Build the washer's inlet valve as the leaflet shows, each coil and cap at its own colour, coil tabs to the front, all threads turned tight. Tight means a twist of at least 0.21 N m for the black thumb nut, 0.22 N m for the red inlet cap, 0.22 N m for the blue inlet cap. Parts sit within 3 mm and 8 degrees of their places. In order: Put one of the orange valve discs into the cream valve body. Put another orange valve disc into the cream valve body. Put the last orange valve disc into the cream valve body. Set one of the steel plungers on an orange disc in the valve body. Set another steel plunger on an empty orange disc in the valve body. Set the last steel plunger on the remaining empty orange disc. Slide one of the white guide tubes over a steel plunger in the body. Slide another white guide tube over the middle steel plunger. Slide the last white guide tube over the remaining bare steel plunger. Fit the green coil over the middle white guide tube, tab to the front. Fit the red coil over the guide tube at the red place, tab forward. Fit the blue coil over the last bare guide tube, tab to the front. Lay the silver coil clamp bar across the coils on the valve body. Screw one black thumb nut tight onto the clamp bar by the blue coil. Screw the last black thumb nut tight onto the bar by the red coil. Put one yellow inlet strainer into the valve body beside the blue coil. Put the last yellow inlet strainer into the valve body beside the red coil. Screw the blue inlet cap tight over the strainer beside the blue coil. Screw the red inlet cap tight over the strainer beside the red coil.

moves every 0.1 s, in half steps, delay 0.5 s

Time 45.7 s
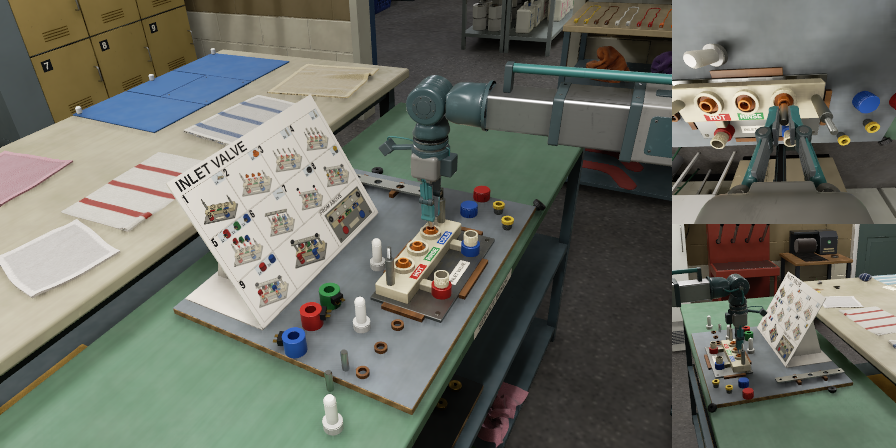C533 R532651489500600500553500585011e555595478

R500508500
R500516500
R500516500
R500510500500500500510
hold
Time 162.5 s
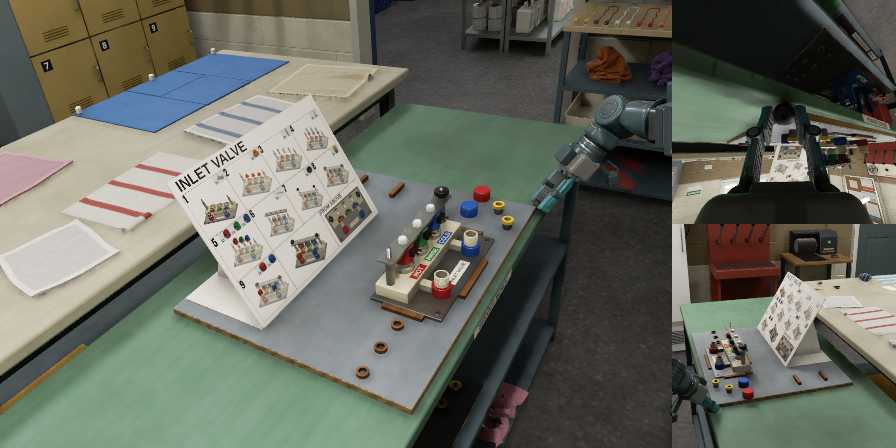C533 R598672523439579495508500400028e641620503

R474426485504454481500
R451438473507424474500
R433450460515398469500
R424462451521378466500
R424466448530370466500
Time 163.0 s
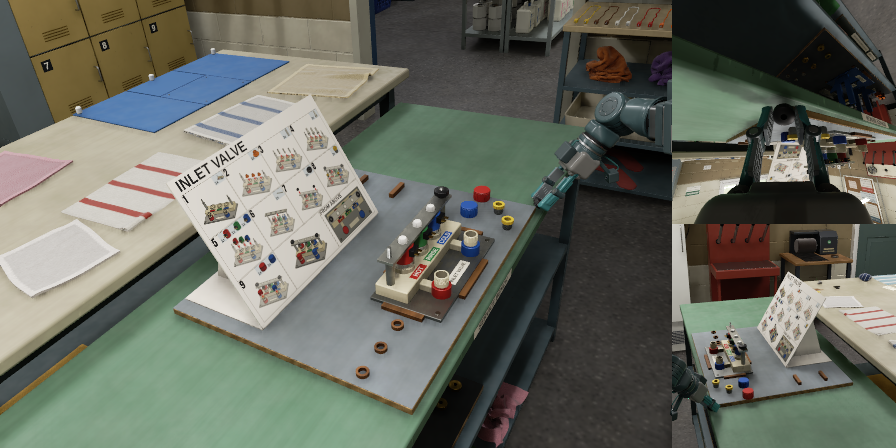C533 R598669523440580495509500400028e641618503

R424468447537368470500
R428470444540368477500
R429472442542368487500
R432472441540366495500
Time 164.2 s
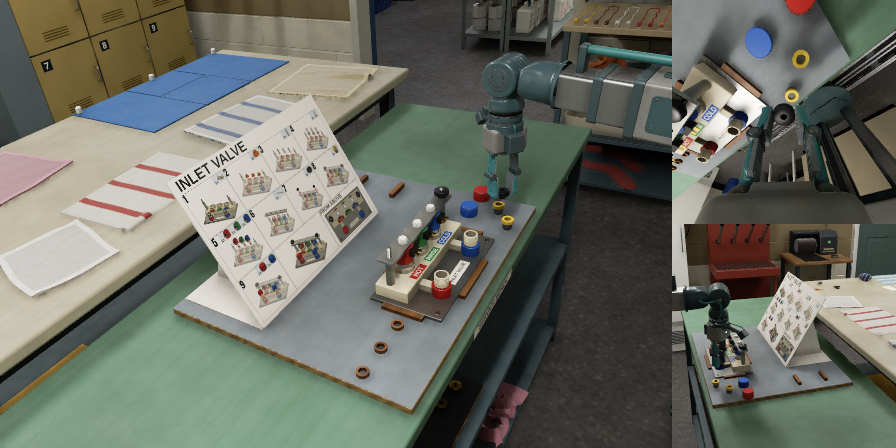C533 R569648501501600496593500537028e587592488

R438474447500366500500
R438474447500366500500
R437476449500366500500
R435478448499364502500
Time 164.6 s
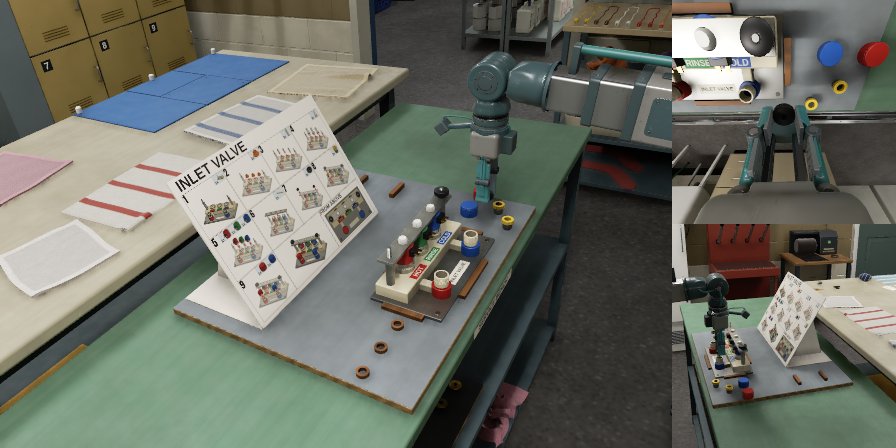C533 R558644493500600500542500591028e579589479

R435480448497364501500
R436482446498364499500
R436482446500366500500
R436482446500366500500
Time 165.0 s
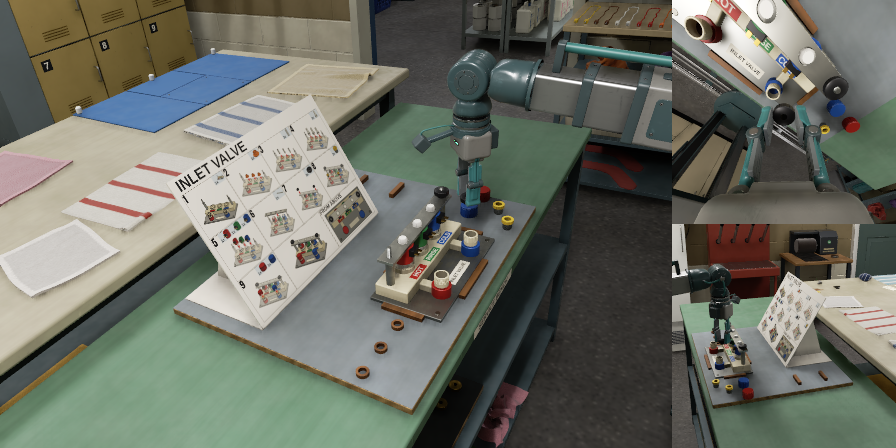C533 R548640484500600500468500595028e570585473

R435482448499366502500
R433482447499366502500
R435484448499370502500
R436482446500374500500
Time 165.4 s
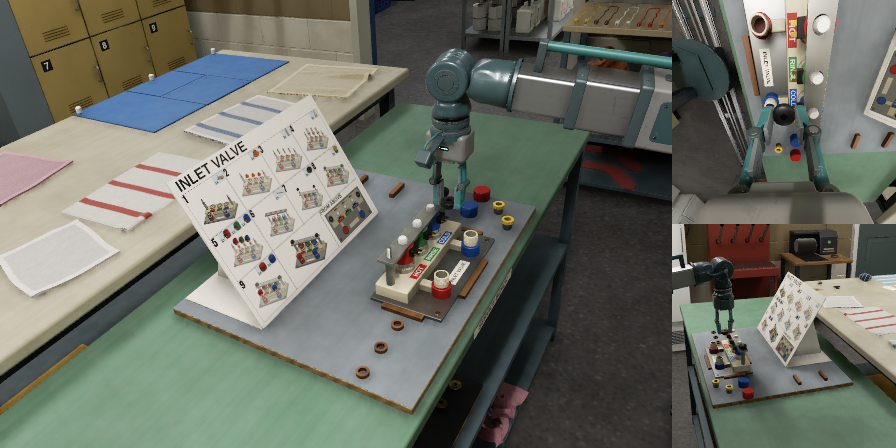C533 R539637477500600500416500555028e560582466

R436482446500388500500
R436484446500402500500
R439494450500426500500
R446506456500446500500
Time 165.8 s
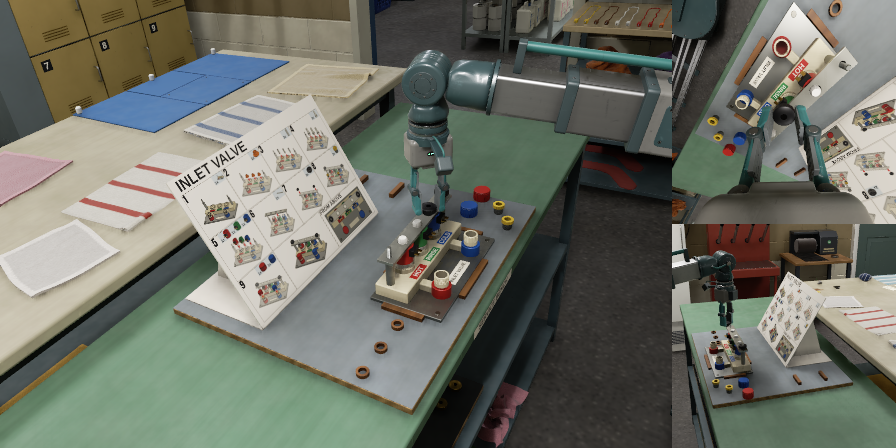C533 R527633467500600500404500473028e550580459

R464526471500468500500
R481540485
R494544494
R501536498
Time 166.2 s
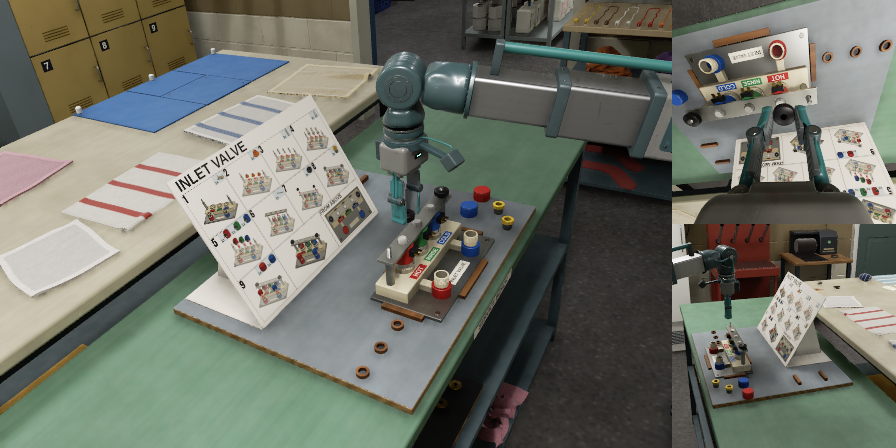C533 R516631458500600500440500420028e540577452

R500522500
R500510500
hold
hold
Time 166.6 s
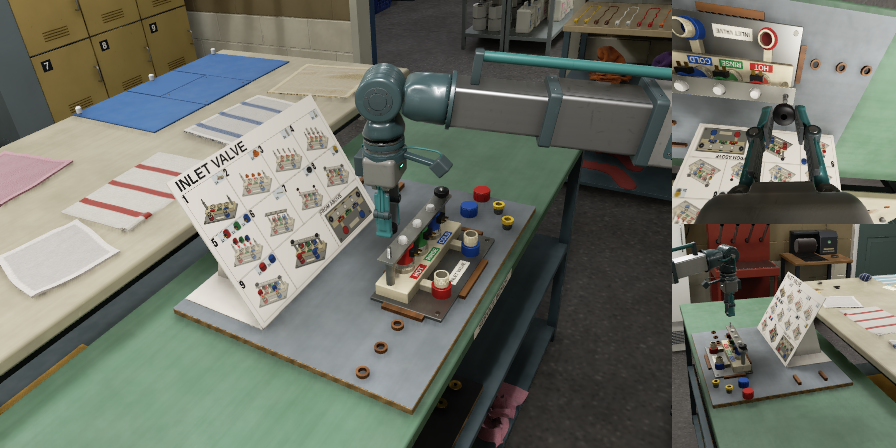C533 R509633453500600500461500408028e533579448

hold
R500510500
R500522500
R500532500
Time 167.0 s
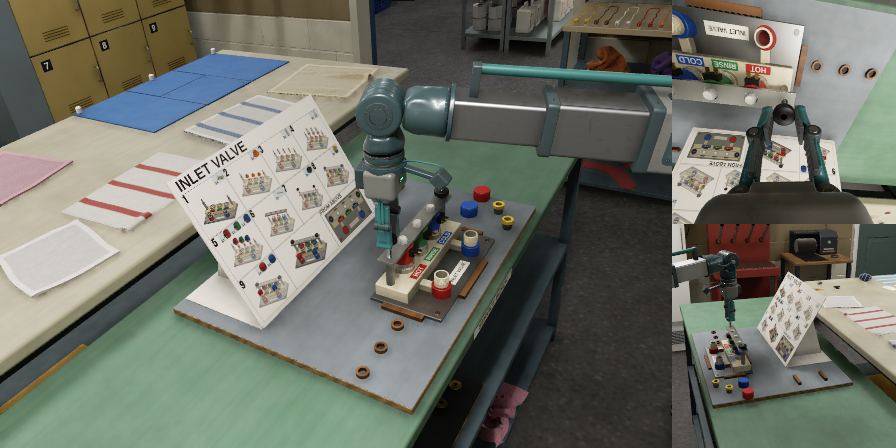C533 R509638453500600500462500408028e534583447

R500534500
R500524500
hold
hold
hold
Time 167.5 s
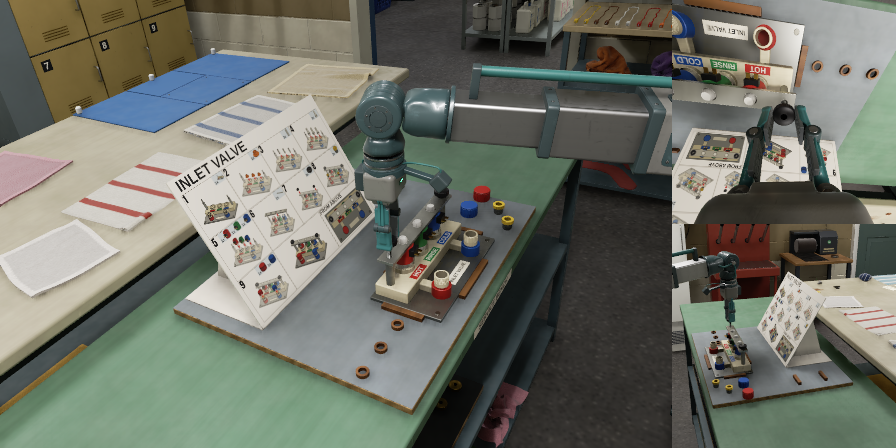C533 R509639453500600500462500408028e534585447

R500504500500516500500
R500504500500536500500
R500504500500576500500
R500504500499614502500
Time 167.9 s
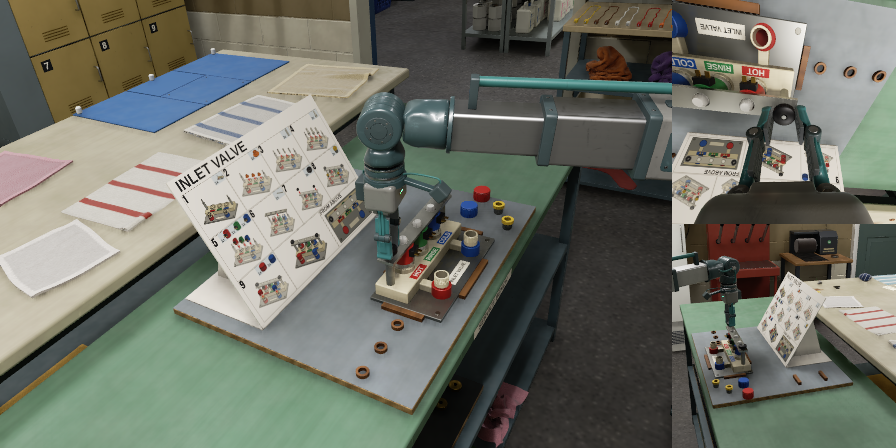C533 R509643453500600500462500408028e533588447

R500504500499642502500
R500504500500654500500
R500504500500658500500
R500504500500660500500
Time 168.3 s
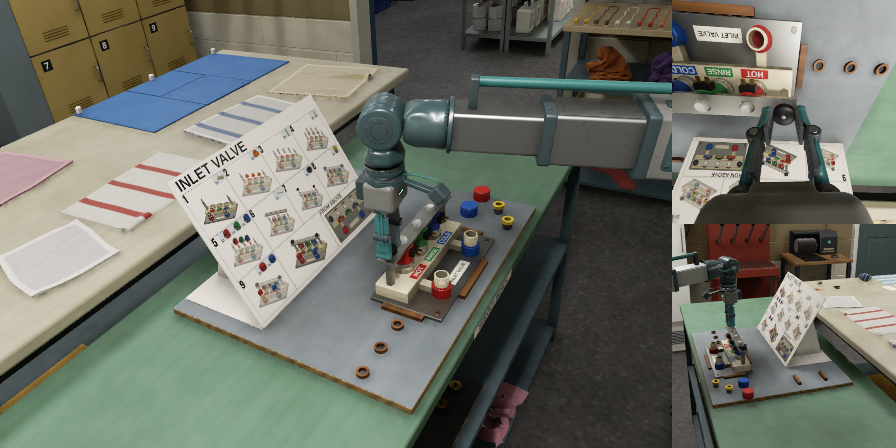C533 R509643453500600500452500412027e533588447

R500504500500660500500
R500504500500660500500
R500504500500660500500
R500504500500660500500
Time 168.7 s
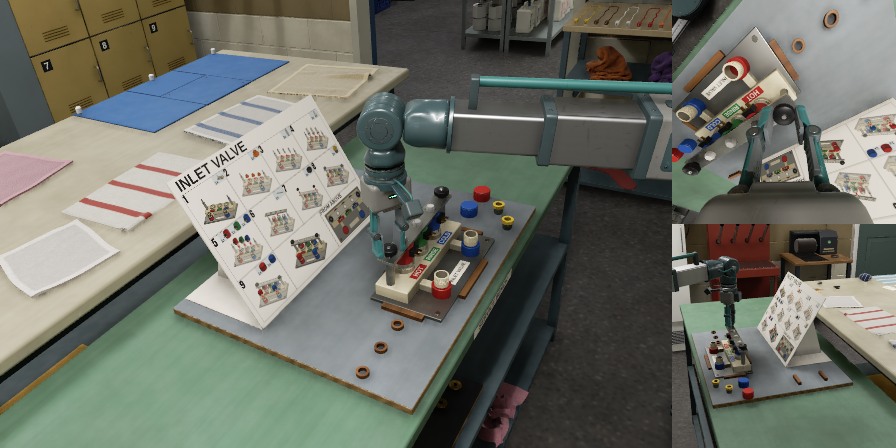C533 R509643453500600500405500469027e534588447

R500504500500660500500
R500504500500660500500
R500504500500660500500
R500506500500660500500
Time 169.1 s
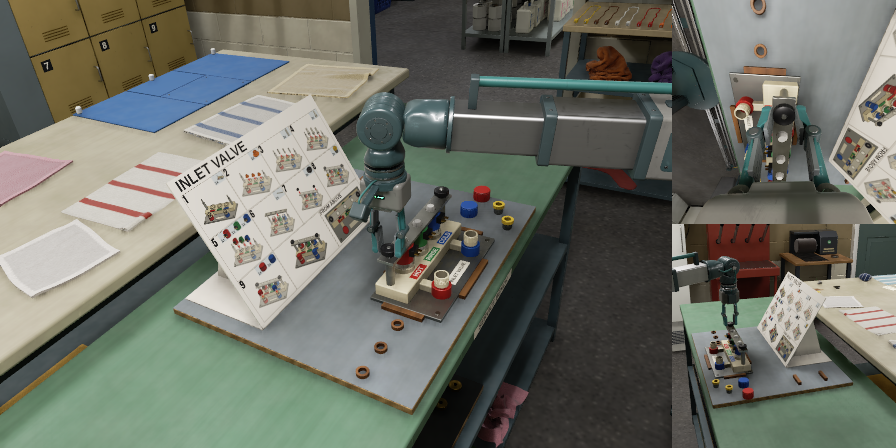C533 R509644453500600500411500545027e533588448

R500506500500660500500
R500506500500660500500
R500506500500662500500
R500506500500662500500
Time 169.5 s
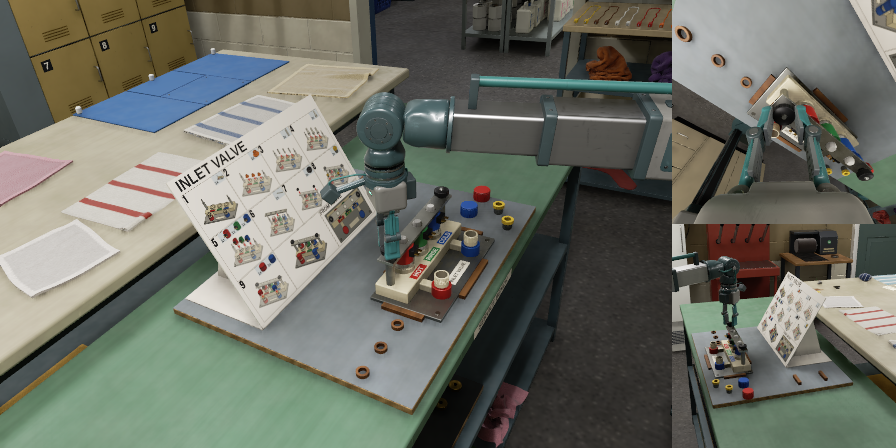C533 R509644453500600500489500599027e534588448

R500506500501660498500
R500506500501660498500
R500506500500660500500
R500506500500660500500
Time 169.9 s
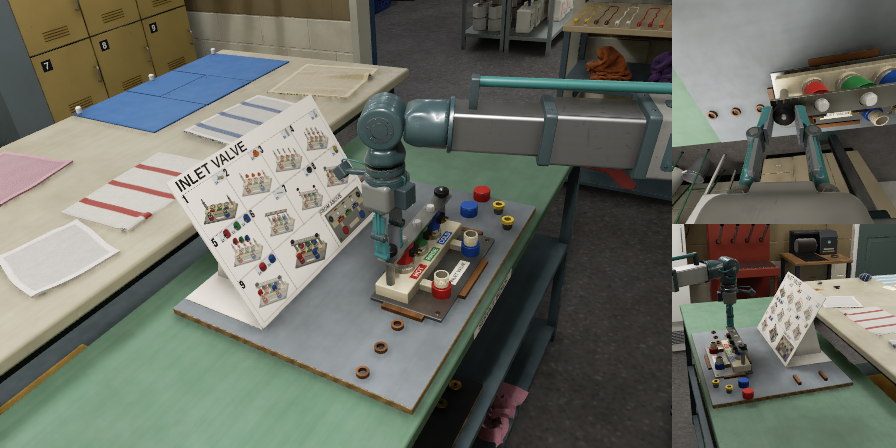C533 R509644453500600500570500571027e534588448

R500506500500660500500
R500506500498660499500
R500506500498660499500
R500506500498652499500
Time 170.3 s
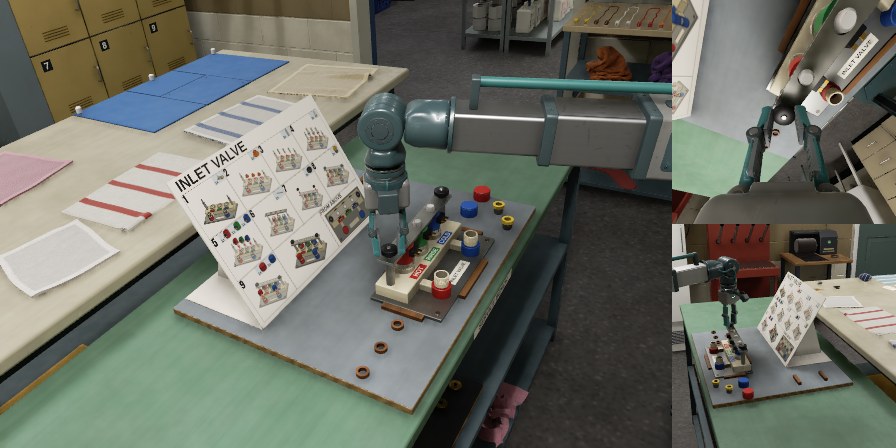C533 R509644453500600500599500490027e534588448

R500506500500610500500
R500506500500564500500
hold
hold
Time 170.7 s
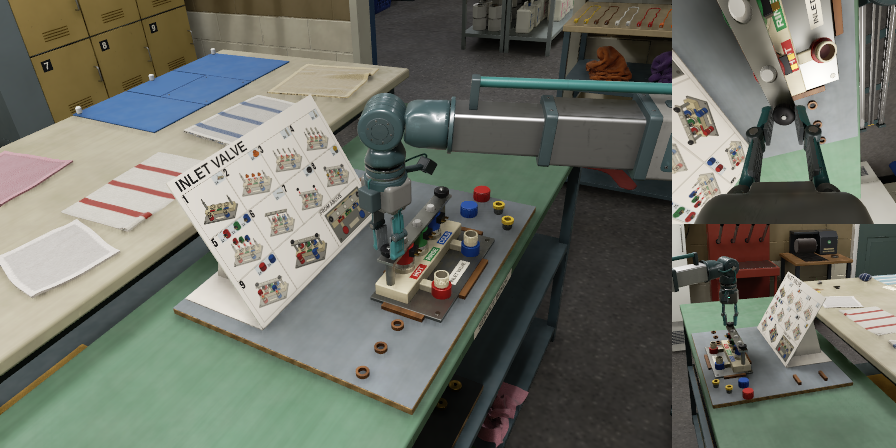C533 R509644453500600500555500416027e534588447

hold
hold
R500506500500500500510
R500504500500492500508
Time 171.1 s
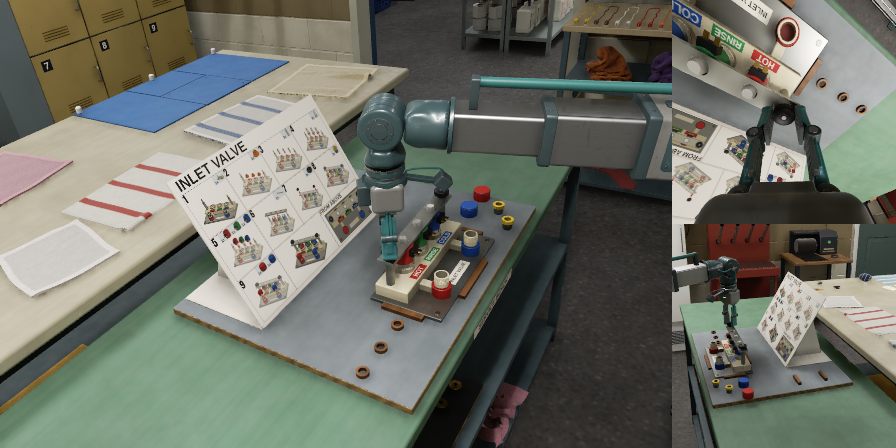C533 R509644453500600500500500400027e534588447

R500504500500450500500
R500500500500402500500
R500498500500366500500
R500500500500350500500
